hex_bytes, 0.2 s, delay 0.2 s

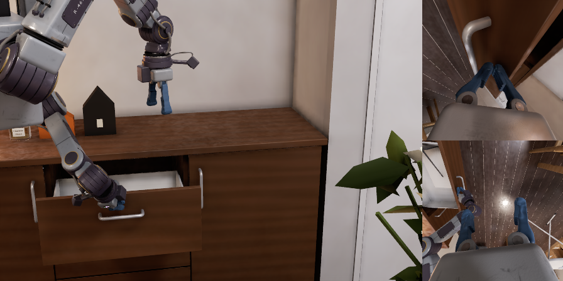R -126 367 1328, 0 100 0, 48 0 -88, 72. L -264 705 1503, 24 71 66, 5 -69 72, 0. Base. Camera 1432, 0 33 95, 100 1 0

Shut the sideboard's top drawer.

8008008008008008000008E69A796F800800800FFF800800800
